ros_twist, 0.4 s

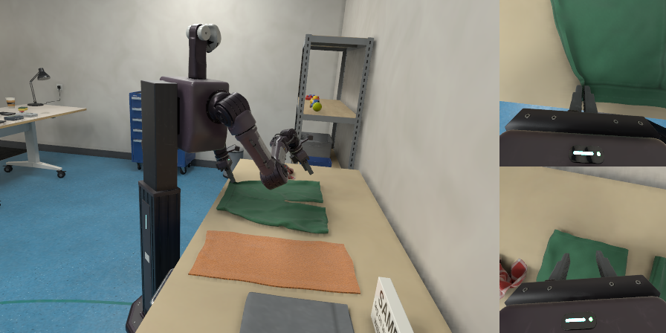R 602 -144 920, 53 -24 -81, -41 -91 0, 50. L 338 124 827, 32 -30 -90, -68 -74 0, 4. Base. Camera -633 -1230 1417, 60 75 -29, 79 -61 6

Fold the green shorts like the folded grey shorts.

right_twist: {linear: {x: 0.115, y: 0.065, z: -0.047}, angular: {x: 0.04, y: 0.05, z: -0.23}}
right_gripper: {position: 0.050}
left_twist: {linear: {x: 0.000, y: 0.001, z: 0.000}, angular: {x: 0.00, y: 0.00, z: 0.00}}
left_gripper: {position: 0.006}
cmd_vel: {linear: {x: 0.000, y: 0.000}, angular: {z: 0.000}}
